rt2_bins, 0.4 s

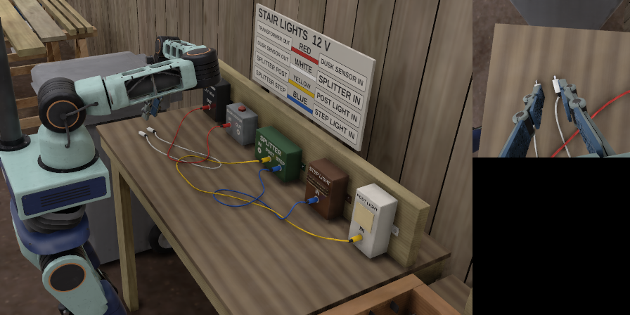R 406 402 924, -12 33 -94, 94 35 0, 28. Base. Camera -215 -1240 1778, 44 74 -51, 87 -49 3

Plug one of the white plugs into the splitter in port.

0 133 130 99 128 131 129 204 128 128 128
